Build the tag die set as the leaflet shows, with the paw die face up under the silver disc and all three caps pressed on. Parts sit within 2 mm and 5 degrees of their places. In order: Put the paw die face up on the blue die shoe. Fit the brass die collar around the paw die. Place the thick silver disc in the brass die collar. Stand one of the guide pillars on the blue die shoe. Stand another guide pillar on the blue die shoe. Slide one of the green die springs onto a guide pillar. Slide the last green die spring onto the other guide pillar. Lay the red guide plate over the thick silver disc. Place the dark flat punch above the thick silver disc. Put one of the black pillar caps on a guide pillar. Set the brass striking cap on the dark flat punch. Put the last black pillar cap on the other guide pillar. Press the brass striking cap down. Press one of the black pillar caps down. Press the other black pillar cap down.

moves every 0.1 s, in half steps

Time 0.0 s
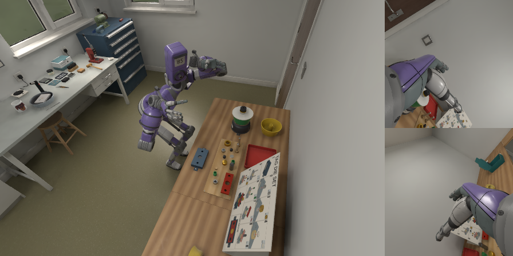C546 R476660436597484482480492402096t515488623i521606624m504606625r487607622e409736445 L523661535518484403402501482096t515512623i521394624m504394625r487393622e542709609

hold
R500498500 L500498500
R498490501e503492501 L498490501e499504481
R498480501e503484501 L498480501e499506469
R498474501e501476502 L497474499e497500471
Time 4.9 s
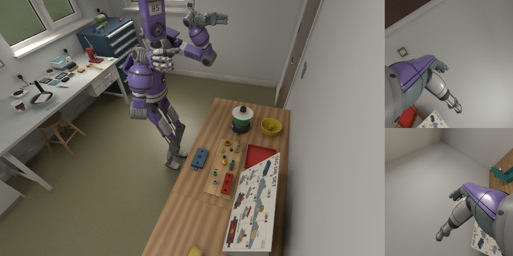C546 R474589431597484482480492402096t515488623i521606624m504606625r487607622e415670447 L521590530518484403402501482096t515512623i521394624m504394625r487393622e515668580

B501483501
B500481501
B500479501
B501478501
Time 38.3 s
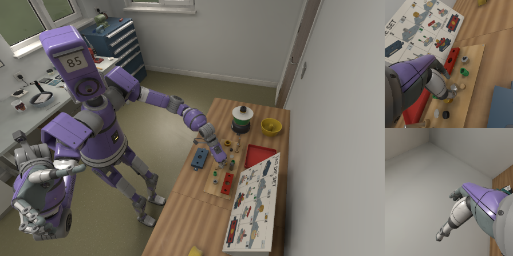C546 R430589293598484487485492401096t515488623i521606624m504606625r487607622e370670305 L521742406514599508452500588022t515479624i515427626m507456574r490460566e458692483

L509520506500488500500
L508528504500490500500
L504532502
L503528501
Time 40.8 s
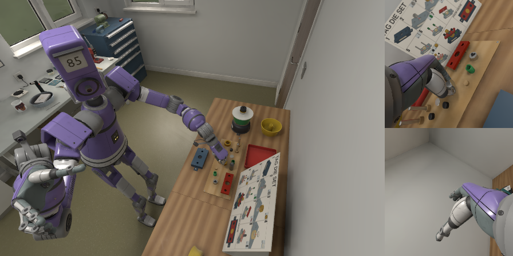C546 R430589293598483487485492401096t515488623i521606624m504606625r487607622e370670305 L523742411512599511432500573010t515471624i516437625m507456567r490459558e457693484

L505498528500462500500m500500497r500499498
L505500528500462500500
L506500530500462500500
L505500528500462500500m500499499r500499499
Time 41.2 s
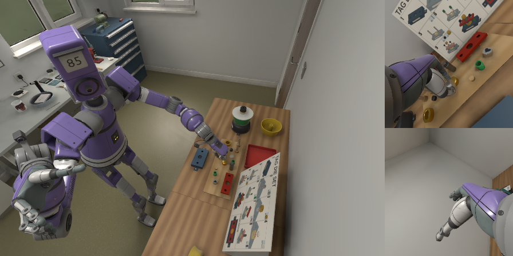C546 R430589293598484487485492401096t515488623i521606624m504606625r487607622e370670305 L524742417508599513413500550010t515471624i516437625m507456564r490458557e456695485

L505502528502462499500
L505504528503462501500
L505504528501462502500
L505504528500462500500
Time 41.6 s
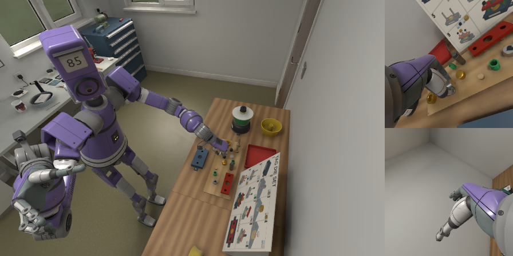C546 R430589293598484486485492401096t515488623i521606624m504606625r487607622e370670305 L525743424503599515403500523010t515471624i516437625m507455563r490457556e455697483

L505506528502462499500
L505506528502462499500
L506506530500462500500
L506508530500462500500e502500489
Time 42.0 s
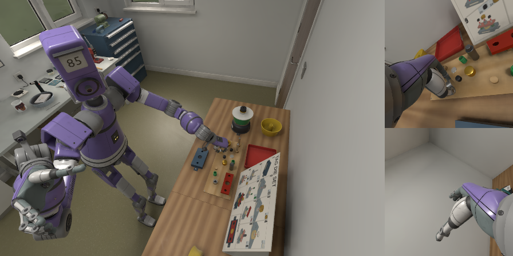C546 R430589293598484486485492401096t515488623i521606624m504606625r487607622e370670305 L526744430499599515400500494010t515471624i516437625m507455563r490457556e454698481

L505510528500464500500e504498488
L503512527502466499500
L503516519502474499500
L501518512501482502500
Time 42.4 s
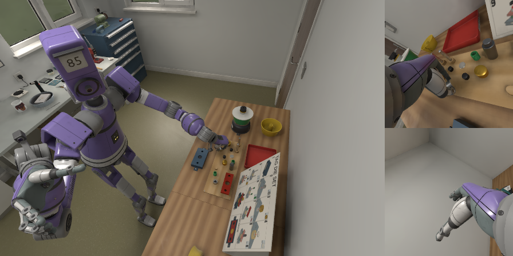C546 R430589293598484486485492401096t515488623i521606624m504606625r487607622e370670305 L526747435496599515405500470010t515471624i516437625m507455563r490457556e454698478

L500512507
L501502502500498500500
hold
hold
hold
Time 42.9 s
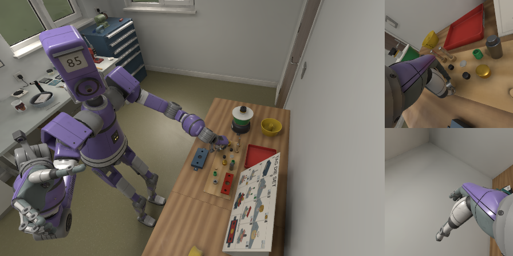C546 R430589293598484486485492401096t515488623i521606624m504606625r487607622e370670305 L527748436494599515406500466010t515471624i516437625m507455563r490457556e454699477

L502506499
L502512499
L501514497
L502510499
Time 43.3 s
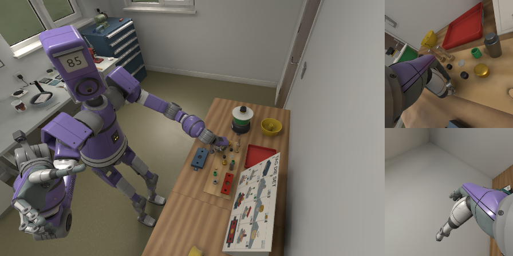C546 R430589293598484487485492401096t515488623i521606624m504606625r487607622e370670305 L527750436494599515406500466010t515471624i516437625m507455563r490457556e454699476

L500506500
hold
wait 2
L500502500t500495499i500505499
Lt501500500i500500501
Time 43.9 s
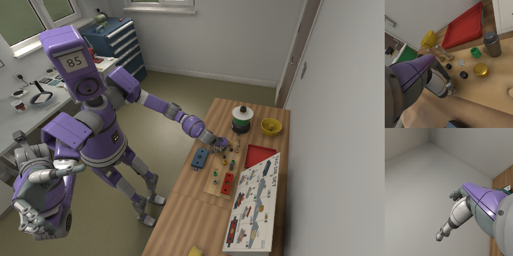C546 R430589293598484486485492401096t515488623i521606624m504606625r487607622e370670305 L527751436495599515406500466011t515472624i515436626m507455563r490457556e454699476

Lt500501500i500499500
Lt500502500i500499500
Lt500502500i500498499
Lt500503500i500497500
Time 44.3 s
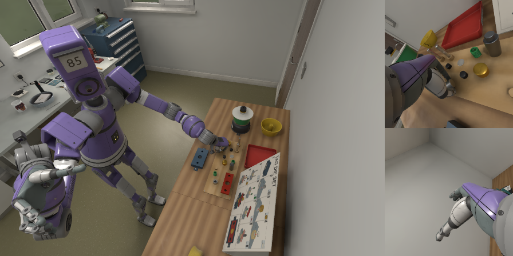C546 R430589293598484487485492401096t515488623i521606624m504606625r487607622e370670305 L527751436494599515406500466014t515474624i515434626m507455563r490457556e454699476

Lt500506500i500493500m500502503r500501504
L500500500t500504500m500501506r500501505
Lr500501505
Lm499500506r500501505
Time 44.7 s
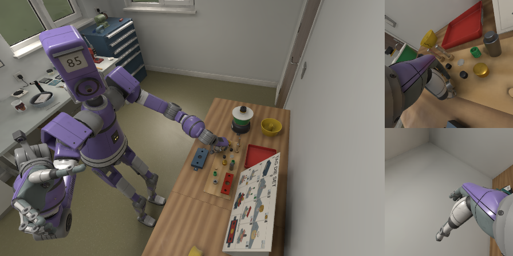C546 R430589293598484487485492401096t515488623i521606624m504606625r487607622e370670305 L527751436494599515406500466021t515478624i515428626m507456569r490459561e454699476

Lm499500506r500501505
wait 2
Lr500500501
hold
L501498502493500497500
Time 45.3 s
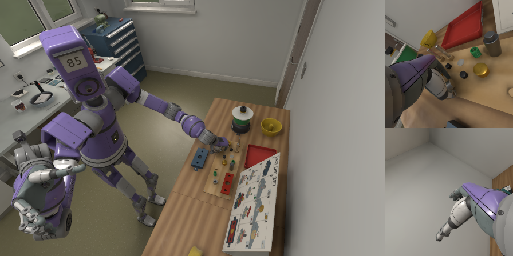C546 R430589293598484487485492401096t515488623i521606624m504606625r487607622e370670305 L527751436494599515406500466022t515479624i515427626m506457574r490460566e454699476

L499494503484500494500
L496494505474500491500
L497496507471500489500
L498496508468500488500
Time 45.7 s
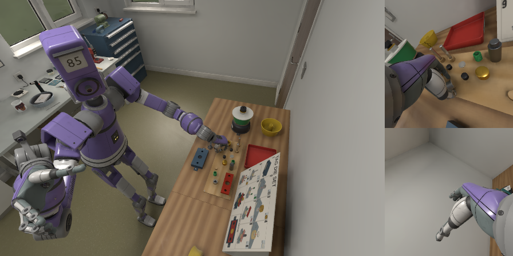C546 R430589293598484487485492401096t515488623i521606624m504606625r487607622e370670305 L527750436501600498406500466022t515479624i515427626m506457574r490460566e450702484

L498498508465500487500
L497500509463500489500
L496502508465500487500
L497502509465500487500e468510548
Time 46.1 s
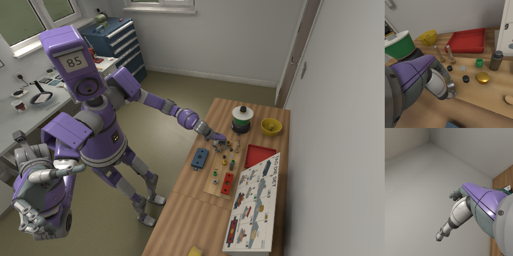C546 R430589293598483487485492401096t515488623i521606624m504606625r487607622e370670305 L526750437510596472406500466022t515479624i515427626m506456574r490460566e443705495

L498502508465500487500e467508544
L498502508465500487500
L497502507465500487500
L496504508465500487500
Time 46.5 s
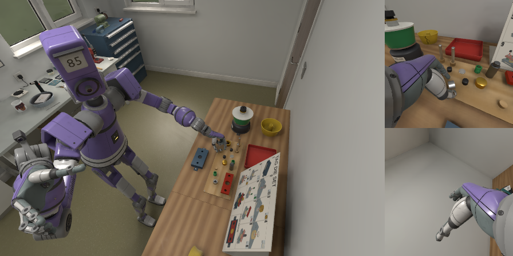C546 R430589293598483487485492401096t515488623i521606624m504606625r487607622e370670305 L526750438518584449406500466022t515479624i515427626m506456574r490460566e436707503

L496506508464500486500
L497506507465500487500
L499504506466500489500
L499502506474500491500
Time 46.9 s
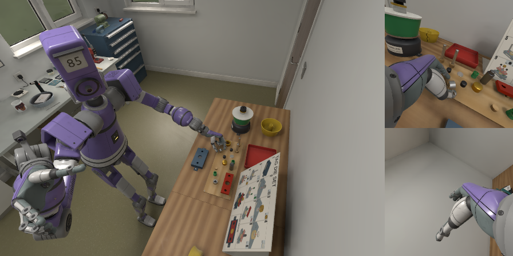C546 R430589293598484487485492401096t515488623i521606624m504606625r487607622e370670305 L526750438525566429406500467022t515479624i515427626m506456574r490460566e429710507

L499502503483500492500
L500502500491500497500
hold
L500500500
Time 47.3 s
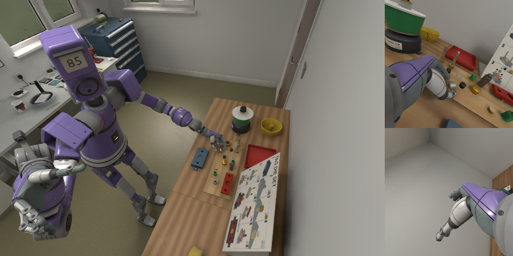C546 R430589293598484487485492401096t515488623i521606624m504606625r487607622e370670305 L526750439527559424406500467022t515479624i515427626m506456574r490460566e427711507

hold
hold
L500506500500502500500
L500512500500504500500
L501510502
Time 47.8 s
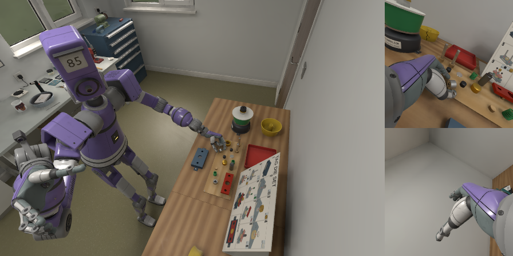C546 R430589293598484487485492401096t515488623i521606624m504606625r487607622e370670305 L526752439526559423405500468022t515479624i515427626m506456574r490460566e428710507

hold
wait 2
Lt500495500i500506500
hold
Lt500495500i500507500
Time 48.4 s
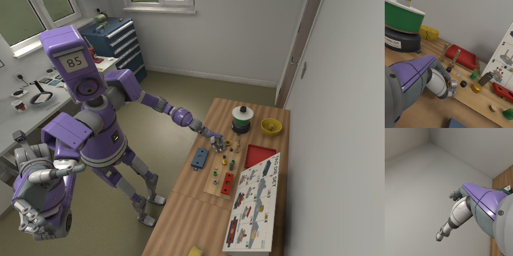C546 R430589293598484487485492401096t515488623i521606624m504606625r487607622e370670305 L526752439526559423405500468015t515474624i515432626m506456574r490460566e428710507

Lt500496500i500507499
Lt500496500i500507500
Lt500499500i500506500
Lt500497499i500504499
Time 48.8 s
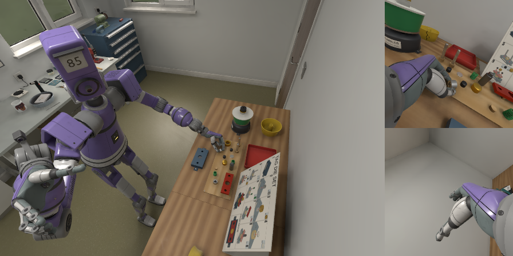C546 R430589293598484487485492401096t515488623i521606624m504606625r487607622e370670305 L526752439526559423405500468012t515473625i515437626m506456574r490460566e428710507

Lt500492498i501508497m500500498r500500498
Lt501489497i502509496m500500497r500500497
Li501508497r500500497
L497494499t501488497i501510497m500500497r500500497
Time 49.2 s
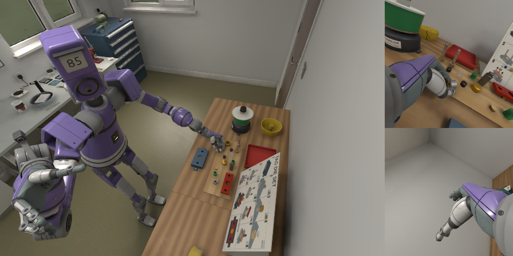C546 R430589293598484487485492401096t515488623i521606624m504606625r487607622e370670305 L526752439526559423405500468010t515472624i515437625m506456571r490460563e428710507

L496482498503502498500m500500497r500500497
L492476496511508495500m500500497r500500497
L486482493519514492500
L479486490524518489500m500500497r500499497
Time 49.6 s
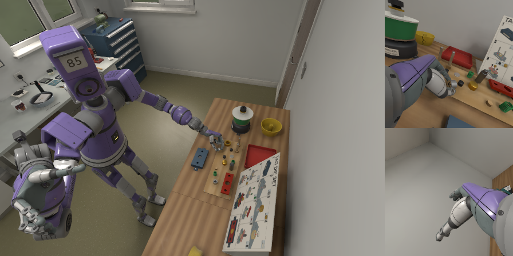C546 R430589293598483487485492401096t515488623i521606624m504606625r487607622e370670305 L523748438523566428403507476010t515472624i515437625m506456568r490460560e428708510

L478490488527520489500e512476521
L478492488527520489500e516474520
L481490489528522488500m500500497r500499498e514478517
L478492488528522488500e512482514
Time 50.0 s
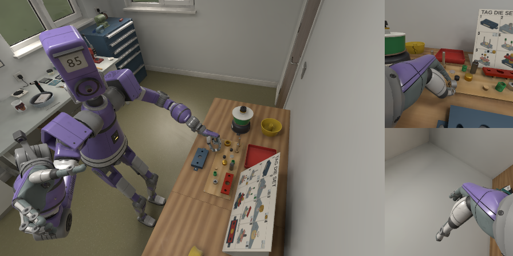C546 R430589293598484487485492401096t515488623i521606624m504606625r487607622e370670305 L518746436519578440402519494010t515472624i515437625m506456565r490458557e431704514

L479490487528520488500e513480513
L479492490528520488500m500499499r500499499
L479492490528522488500
L481492489528522488500
